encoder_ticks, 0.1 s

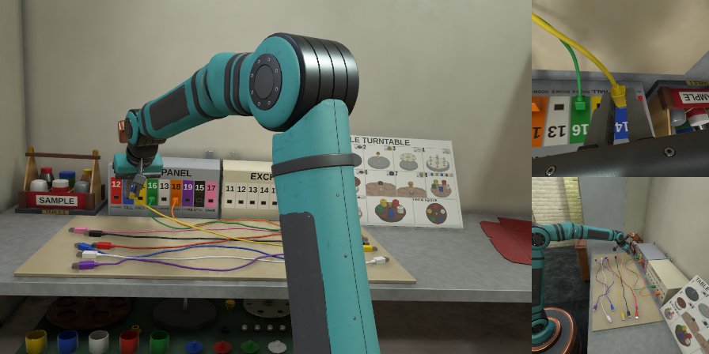R joints -20 12 94 -5 39 8, 851 279 96, 55 15 -82, -26 97 0, 14. Camera -344 260 381, 94 -27 -19, -26 -96 6
1818,2184,3121,1996,2488,2139,14

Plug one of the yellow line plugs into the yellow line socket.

1811,2217,3086,1868,2515,2360,0
